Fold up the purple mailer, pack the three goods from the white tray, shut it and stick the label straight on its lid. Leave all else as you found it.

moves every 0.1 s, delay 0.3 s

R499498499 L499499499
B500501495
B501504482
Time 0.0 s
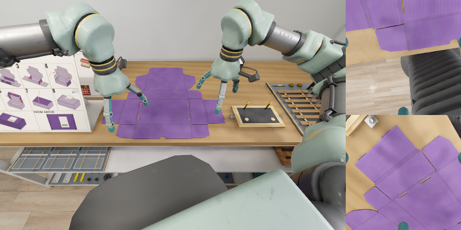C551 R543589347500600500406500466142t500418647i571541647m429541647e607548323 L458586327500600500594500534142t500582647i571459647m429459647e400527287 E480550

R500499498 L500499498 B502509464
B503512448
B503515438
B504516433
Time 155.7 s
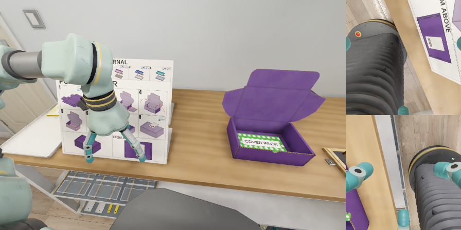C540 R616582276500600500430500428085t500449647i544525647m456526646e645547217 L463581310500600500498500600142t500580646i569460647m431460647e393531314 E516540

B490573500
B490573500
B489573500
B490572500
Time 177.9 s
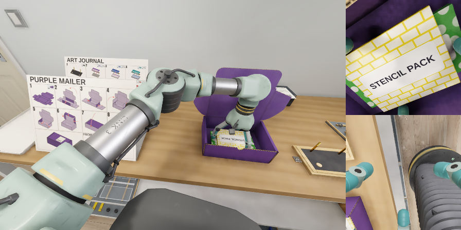C540 R616582276500600500430500428085t500449647i544525647m456526646e645546217 L563612343500600500401500514135t500576647i566462647m435462646e495544325 E516540

L485443490500509500500
L471454483500519500500
L457470474500529500500e454476514
L448484470500535500500
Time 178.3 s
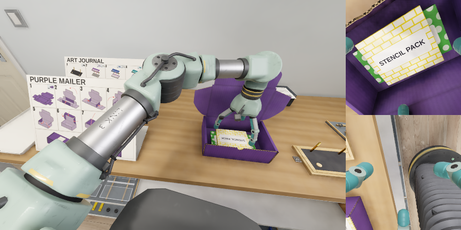C540 R616582276500600500430500428085t500449647i544525647m456526646e645547217 L562591343500600500401500515135t500576647i566462647m434462646e493531323 E516540

L443494466500538501500
L443497465499539501500
L443497465499539501500
L443498465499539501500
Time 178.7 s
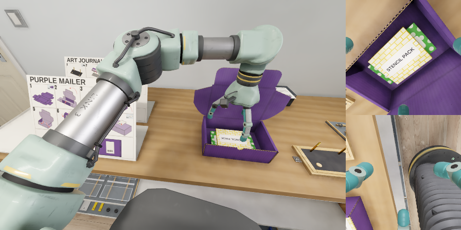C540 R616582276500600500430500428085t500449647i544525647m456526646e645547217 L548581334501600501413500549136t500576647i566462647m434462647e474524328 E516540

L443498465499539501500
L442498466499539501500
L442498468499540500500
L441498470499540500500
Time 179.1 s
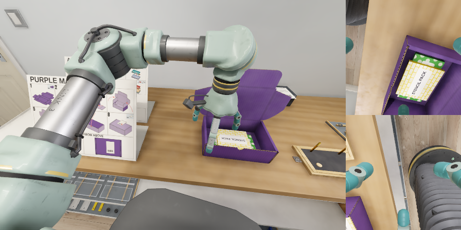C540 R616582276500600500430500428085t500449647i544525647m456526646e645547217 L530580323500600501440500580136t500576647i566462647m434462647e460524331 E516540

L441499478499541501500
L440500487499541501500e450522499
L439501495499541501500e446526496
L438502500500541501500e441522490
